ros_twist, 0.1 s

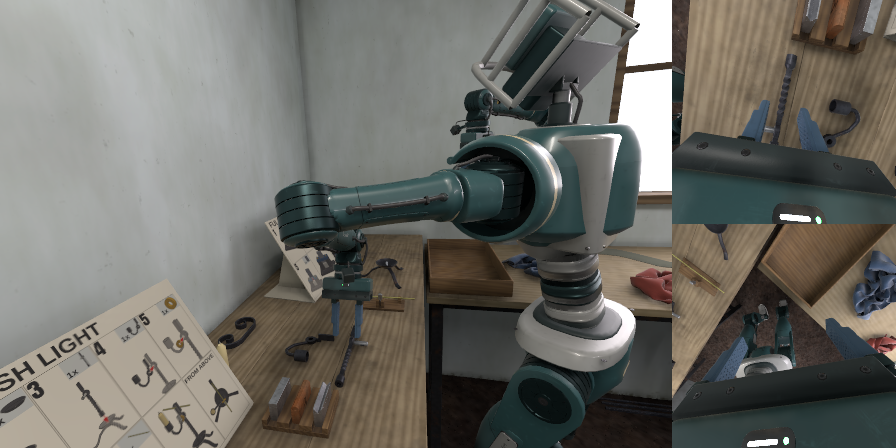R 294 -194 375, 0 0 -100, 0 -100 0, 110. L 304 351 75, -20 29 -94, 81 58 0, 40. Base. Camera -197 761 498, 76 -60 -25, -64 -77 -7

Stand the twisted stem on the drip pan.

right_twist: {linear: {x: 0.000, y: 0.000, z: 0.000}, angular: {x: 0.00, y: 0.00, z: 0.00}}
right_gripper: {position: 0.110}
left_twist: {linear: {x: 0.006, y: -0.001, z: -0.063}, angular: {x: 0.00, y: 0.00, z: 0.00}}
left_gripper: {position: 0.040}
cmd_vel: {linear: {x: 0.000, y: 0.000}, angular: {z: 0.00}}
